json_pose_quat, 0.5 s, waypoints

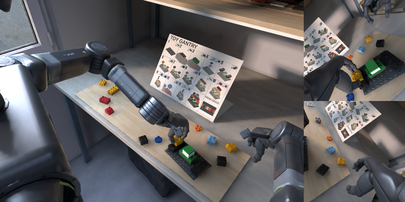R 636 -150 90, 0 0 -100, 70 71 1, 53, tips 15 13 125, 24 81 126, 6 81 125, -10 40 67, -21 39 60. L 465 62 66, 2 0 -100, -100 -5 -2, 26, tips 15 -26 124, 23 -67 125, 7 -67 125, -10 -42 56, -22 -42 51. Base. Camera 73 -343 705, 43 64 -63, 83 -56 0
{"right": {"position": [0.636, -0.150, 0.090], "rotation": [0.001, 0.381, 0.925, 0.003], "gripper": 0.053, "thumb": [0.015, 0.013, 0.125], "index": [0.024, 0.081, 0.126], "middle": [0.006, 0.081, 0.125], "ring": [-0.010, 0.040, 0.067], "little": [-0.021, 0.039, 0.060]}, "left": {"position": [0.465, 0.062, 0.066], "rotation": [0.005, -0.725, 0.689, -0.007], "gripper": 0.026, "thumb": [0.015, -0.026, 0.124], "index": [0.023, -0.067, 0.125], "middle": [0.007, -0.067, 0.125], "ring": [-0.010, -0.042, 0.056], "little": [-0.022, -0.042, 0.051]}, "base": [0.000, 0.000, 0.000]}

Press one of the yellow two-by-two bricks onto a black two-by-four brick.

{"right": {"rotation": [0.001, 0.381, 0.925, 0.002], "index": [0.023, 0.081, 0.125]}, "left": {"position": [0.464, 0.062, 0.061], "rotation": [0.004, -0.734, 0.679, -0.011], "gripper": 0.011, "thumb": [0.017, -0.049, 0.117], "index": [0.022, -0.055, 0.122], "middle": [0.006, -0.057, 0.121], "ring": [-0.010, -0.043, 0.056], "little": [-0.021, -0.041, 0.052]}}
